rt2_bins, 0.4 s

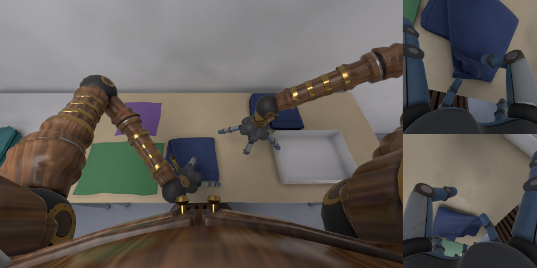R 445 -248 960, -1 0 -100, -94 34 1, 86, tips 0 -53 178, 146 0 158, 0 52 178, -145 0 158. L 299 43 895, 39 -14 -91, 86 -31 42, 71, tips 0 48 177, 140 0 163, 0 -43 176, -141 0 162. Base. Camera 101 -3 1705, 47 -1 -88, -3 -100 0

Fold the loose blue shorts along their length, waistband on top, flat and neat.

0 137 123 130 128 127 136 163 128 133 127 127 128 128 128 121 126 129 128 128 128 124 120 129 128 127 175 128 122 128 128 128 128 128 133 128 128 128 128 128 128 128
